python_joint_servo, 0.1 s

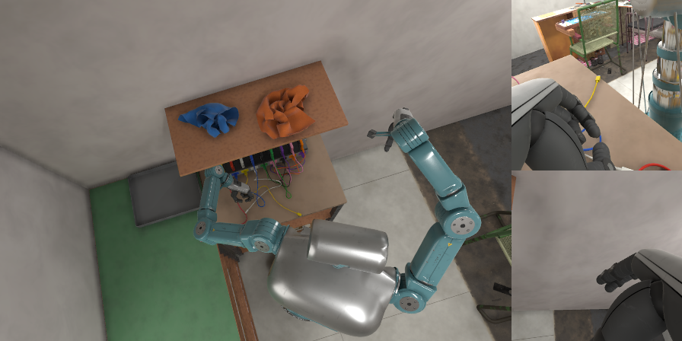R joints 136 6 -80 61 -90 102 -125, 472 -23 654, 0 0 -100, 100 0 0, 96, tips 15 -12 123, 21 106 124, 4 106 125. L joints -23 52 24 86 99 -100 -69, 190 446 96, -44 -24 -87, -48 88 0, 2, tips 18 -35 107, 19 -60 108, 6 -44 74. Torso joints 407. Base. Camera -89 114 1653, 27 21 -94, 39 -92 -9
right.servo_j([2.377, 0.110, -1.396, 1.069, -1.571, 1.783, -2.176])
right.gripper.move(0.096)
right.move_thumb(0.015, -0.012, 0.123)
right.move_index(0.021, 0.106, 0.124)
right.move_middle(0.004, 0.106, 0.125)
left.servo_j([-0.410, 0.905, 0.421, 1.509, 1.735, -1.737, -1.202])
left.gripper.move(0.002)
left.move_thumb(0.018, -0.035, 0.107)
left.move_index(0.019, -0.060, 0.108)
left.move_middle(0.006, -0.044, 0.074)
torso.move(0.407)
base.move(0.000, 0.000, 0.000)

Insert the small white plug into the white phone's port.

right.servo_j([2.378, 0.109, -1.396, 1.065, -1.571, 1.784, -2.178])
left.servo_j([-0.228, 1.005, 0.117, 1.471, 1.731, -1.761, -1.364])
left.move_thumb(0.018, -0.034, 0.107)
left.move_middle(0.006, -0.043, 0.075)
